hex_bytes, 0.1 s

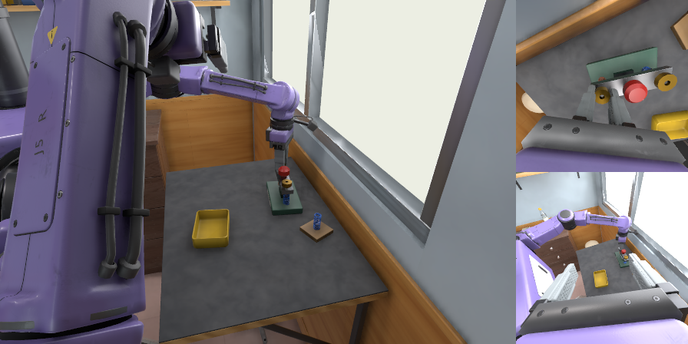R -103 81 449, 6 45 89, 100 -7 -3, 94. L 64 459 852, 0 100 0, -33 0 -94, 26. Base. Camera 558, -1 50 87, 100 2 0

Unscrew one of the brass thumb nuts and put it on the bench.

8008008008008008000008008008008008006B9D62800800800
